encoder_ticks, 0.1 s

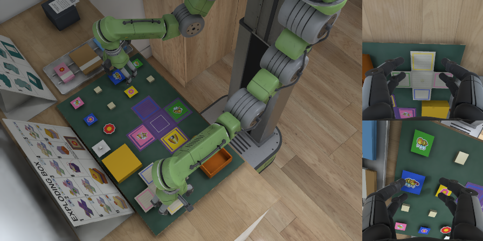R joints 15 -10 27 97 64 -152 -60, 419 -285 925, 0 1 -100, -32 95 1, 68, tips 19 -42 147, 18 42 147, -18 42 147, -18 -42 147. L joints 4 14 33 56 134 129 -50, 574 230 931, 0 0 -100, 100 0 0, 76, tips 18 46 147, 18 -46 147, -18 -46 147, -18 46 147. Torso joints 815. Base. Camera 727 509 2085, -27 -37 -89, -77 64 -3
2218,1935,2359,3147,2775,319,1368,68,19,-42,147,18,42,147,-18,42,147,-18,-42,147,2092,2203,2425,2691,3568,3520,1475,76,18,46,147,18,-46,147,-18,-46,147,-18,46,147,815,0,0,2048

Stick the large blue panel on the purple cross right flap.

2254,1948,2378,3111,2746,349,1483,69,19,-42,147,18,42,147,-18,43,147,-18,-43,147,2092,2202,2426,2691,3567,3521,1474,76,18,46,146,18,-46,146,-18,-46,146,-18,46,146,815,0,0,2048
